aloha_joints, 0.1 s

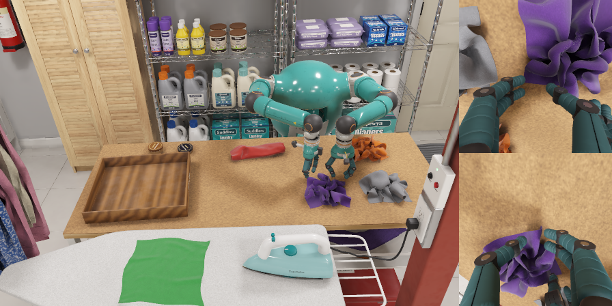R joints 133 42 -88 65 108 -92 -101, 610 -57 56, -1 -1 -100, -89 46 1, 27, tips 0 -23 146, 12 21 147, -12 22 147. L joints 131 41 -84 62 -76 93 -42, 624 66 53, 0 1 -100, -3 -100 -1, 33, tips 0 25 145, 12 -24 147, -12 -24 147. Torso joints 333. Base. Camera 1927 -270 1102, -81 -7 -58, -5 100 -5
[2.290, 0.716, -1.469, 1.086, -1.326, 1.630, -0.737, 0.26, 0.000, 0.025, 0.145, 0.012, -0.024, 0.147, -0.012, -0.024, 0.147, 2.330, 0.727, -1.529, 1.139, 1.885, -1.600, -1.763, 0.22, 0.000, -0.023, 0.146, 0.012, 0.021, 0.147, -0.012, 0.022, 0.147, 0.333, 0.000, 0.000, 0.000]

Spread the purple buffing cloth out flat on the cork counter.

[2.285, 0.712, -1.471, 1.083, -1.329, 1.624, -0.735, 0.26, 0.000, 0.026, 0.146, 0.012, -0.024, 0.147, -0.012, -0.024, 0.147, 2.329, 0.724, -1.540, 1.140, 1.889, -1.589, -1.763, 0.22, 0.000, -0.022, 0.146, 0.012, 0.022, 0.147, -0.012, 0.022, 0.147, 0.333, 0.000, 0.000, 0.000]
